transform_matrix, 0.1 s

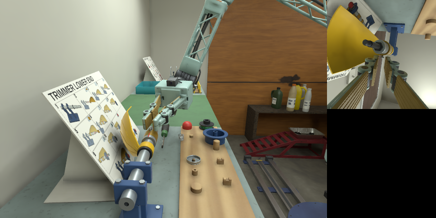R 911 372 155, 26 95 -18, -96 27 0, 18. Base. Camera 833 904 347, 9 -96 -28, -100 -9 -1
matrix: -0.045 -0.964 0.262 0.911 -0.170 0.266 0.949 0.372 -0.984 -0.002 -0.176 0.155; gripper: 0.018
base: 0.000 0.000 0.000

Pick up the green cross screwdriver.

matrix: -0.049 -0.965 0.257 0.911 -0.194 0.261 0.946 0.361 -0.980 -0.004 -0.200 0.165
